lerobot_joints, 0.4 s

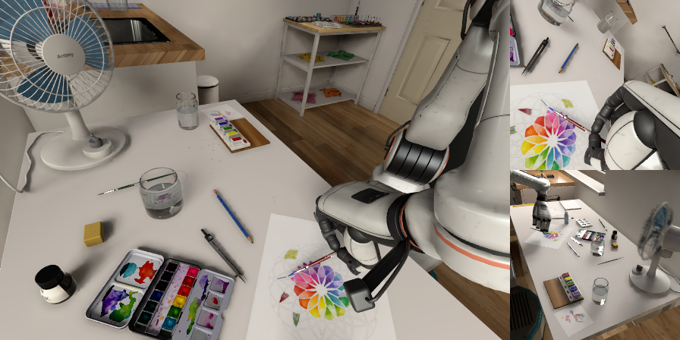R joints -31 4 111 -63 119 86, 400 105 40, -22 2 -98, -11 -99 0, 0, tips 24 56 155, 27 77 156, 9 64 89, -15 61 80, -31 57 75. Torso joints 241. Base. Camera 686 247 436, -41 -66 -63, -87 48 7
{"j1.pos": -30.9, "j2.pos": 4.4, "j3.pos": 111.0, "j4.pos": -62.7, "j5.pos": 119.4, "j6.pos": 86.2, "grip.pos": 0, "thumb_x.pos": 24.3, "thumb_y.pos": 55.8, "thumb_z.pos": 155.0, "index_x.pos": 26.7, "index_y.pos": 76.8, "index_z.pos": 156.0, "middle_x.pos": 9.4, "middle_y.pos": 64.2, "middle_z.pos": 88.9, "ring_x.pos": -14.7, "ring_y.pos": 61.3, "ring_z.pos": 79.9, "little_x.pos": -31.4, "little_y.pos": 56.5, "little_z.pos": 74.5, "t1.pos": 241.0, "forward.pos": 0.0, "left.pos": 0.0, "turn_left.pos": 0.0}

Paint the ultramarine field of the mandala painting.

{"j1.pos": -31.0, "j2.pos": 4.1, "j3.pos": 110.8, "j4.pos": -63.2, "j5.pos": 120.3, "j6.pos": 85.4, "grip.pos": 0, "thumb_x.pos": 25.6, "thumb_y.pos": 61.1, "thumb_z.pos": 152.0, "index_x.pos": 27.6, "index_y.pos": 71.8, "index_z.pos": 153.3, "middle_x.pos": 9.4, "middle_y.pos": 64.2, "middle_z.pos": 88.9, "ring_x.pos": -14.1, "ring_y.pos": 61.3, "ring_z.pos": 80.1, "little_x.pos": -30.6, "little_y.pos": 56.5, "little_z.pos": 74.9, "t1.pos": 240.9, "forward.pos": 0.0, "left.pos": 0.1, "turn_left.pos": 0.0}
